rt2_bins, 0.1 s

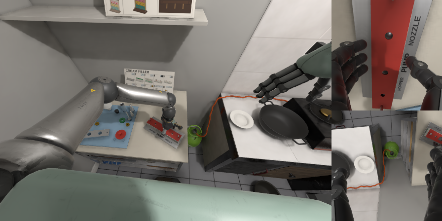R 409 -344 1360, 0 0 -100, 0 100 0, 126, tips 0 -75 145, 23 74 147, 0 74 147, -23 74 147. L 490 27 889, 1 1 -100, -89 45 -1, 62, tips 0 41 144, 23 -39 146, 0 -40 146, -23 -39 147. Base. Camera 129 5 1609, 60 6 -80, 10 -99 0

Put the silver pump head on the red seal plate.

0 128 128 128 128 128 128 0 128 128 128 128 128 128 128 128 128 128 128 128 127 135 132 128 128 130 121 128 130 128 128 126 128 128 126 128 128 126 128 128 128 128
